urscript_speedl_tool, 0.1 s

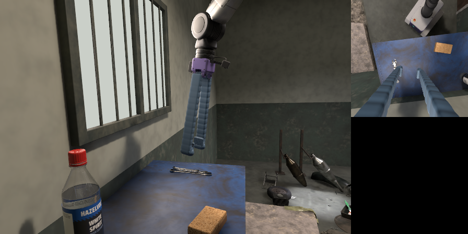R 58 218 798, -14 99 4, -51 -4 -86, 72. Camera 371, -1 14 99, 100 4 0

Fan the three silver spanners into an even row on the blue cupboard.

speedl(in_tool([0.006, -0.177, 0.122, -0.06, -0.04, -0.43]), a=5)
rq_move(159)
